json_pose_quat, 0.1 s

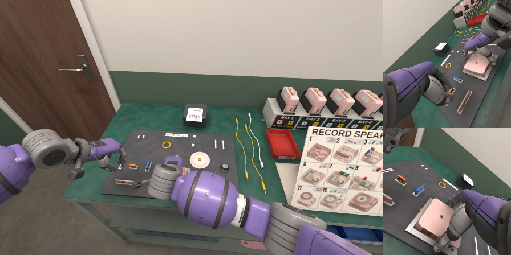R 412 104 49, 6 -1 -100, 100 0 6, 96, tips 15 -11 123, 24 106 124, 6 106 126, -10 40 66. L 391 282 135, 0 0 -100, -88 48 0, 15, tips 15 -32 125, 24 -61 126, 6 -62 126, -10 -40 66. Base. Head 5 45. Camera 102 7 624, 71 6 -70, 8 -100 0
{"right": {"position": [0.412, 0.104, 0.049], "rotation": [0.024, 0.705, 0.708, 0.019], "gripper": 0.096, "thumb": [0.015, -0.011, 0.123], "index": [0.024, 0.106, 0.124], "middle": [0.006, 0.106, 0.126], "ring": [-0.010, 0.040, 0.066]}, "left": {"position": [0.391, 0.282, 0.135], "rotation": [0.002, -0.511, 0.859, 0.000], "gripper": 0.015, "thumb": [0.015, -0.032, 0.125], "index": [0.024, -0.061, 0.126], "middle": [0.006, -0.062, 0.126], "ring": [-0.010, -0.040, 0.066]}, "base": [0.000, 0.000, 0.000], "head": [0.080, 0.781]}

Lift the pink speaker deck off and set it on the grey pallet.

{"right": {"index": [0.024, 0.106, 0.125], "ring": [-0.010, 0.040, 0.065]}, "left": {"gripper": 0.005, "thumb": [0.016, -0.041, 0.122], "index": [0.023, -0.056, 0.124], "middle": [0.006, -0.057, 0.124], "ring": [-0.010, -0.040, 0.064]}}
